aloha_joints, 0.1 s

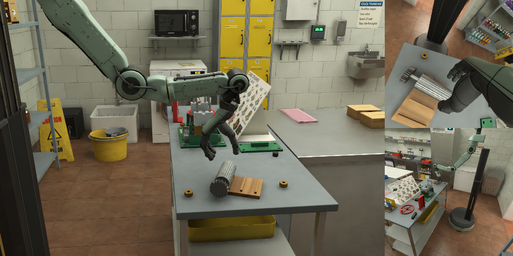R joints 2 31 65 8 -111 -154, 626 -15 967, 32 -13 -94, -84 41 -34, 74, tips 19 10 149, 27 103 150, 5 103 150, -17 103 145. Torso joints 838. Base. Camera 394 -1122 1460, 10 94 -33, 99 -11 0
[0.032, 0.543, 1.139, 0.148, -1.943, -2.696, 0.64, 0.019, 0.010, 0.149, 0.027, 0.103, 0.150, 0.005, 0.103, 0.150, -0.017, 0.103, 0.145, 0.838, 0.000, 0.000, 0.000]

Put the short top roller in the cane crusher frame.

[0.045, 0.522, 1.153, 0.113, -1.950, -2.758, 0.64, 0.020, 0.010, 0.149, 0.027, 0.103, 0.150, 0.005, 0.104, 0.150, -0.017, 0.103, 0.145, 0.838, 0.000, 0.000, 0.000]
